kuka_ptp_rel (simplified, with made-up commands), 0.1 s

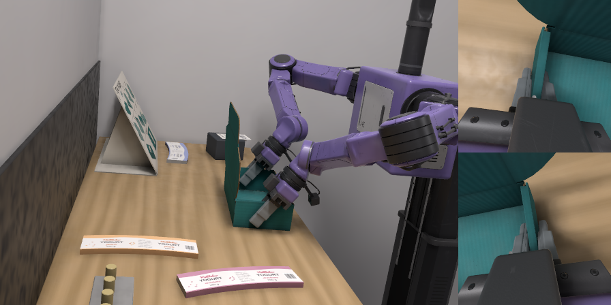R joints 98 41 57 132 -117 -87 134, 443 -120 36, 59 -2 -80, -4 -100 -1, 15. L joints 92 55 60 133 -124 -78 115, 454 165 25, 57 -2 -82, -3 -100 0, 13. Torso joints 775. Base. Camera 718 1365 507, -14 -96 -25, -99 12 11

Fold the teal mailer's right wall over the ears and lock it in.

R: PTP_REL {A1 -0.36, A2 0.05, A3 -0.30, A4 -0.18, A5 -0.86, A6 0.37, A7 0.22}
R: GRIP(12.6)
L: PTP_REL {A1 0.02, A2 -0.04, A3 0.02, A4 0.04, A5 0.05, A6 -0.10, A7 0.07}
L: GRIP(4.1)
